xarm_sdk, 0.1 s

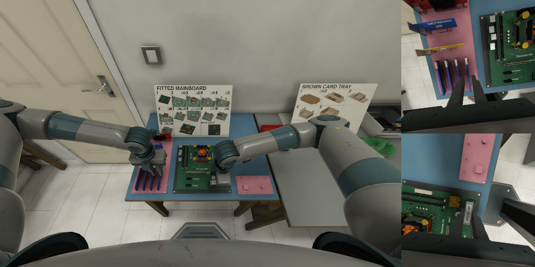R 366 -81 54, 0 0 -100, -100 -3 0, 21. L 403 200 77, 0 0 -100, 1 -100 0, 22. Base. Head 0 52. Camera 131 1 720, 61 0 -79, 0 -100 0
right.set_servo_cartesian([366.2, -81.0, 54.3, 180.0, -0.1, -88.5])
right.set_gripper_position(138)
left.set_servo_cartesian([402.8, 200.5, 77.2, 179.8, 0.1, 0.4])
left.set_gripper_position(145)
base.move(0.0, 0.0, 0.0)
head.move(-0.1, 51.9)

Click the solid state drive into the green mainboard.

right.set_servo_cartesian([363.2, -78.1, 50.1, 180.0, 0.2, -89.5])
right.set_gripper_position(0)
left.set_servo_cartesian([402.9, 200.2, 77.2, 179.8, 0.1, 0.4])
base.move(-0.1, 0.0, 0.0)
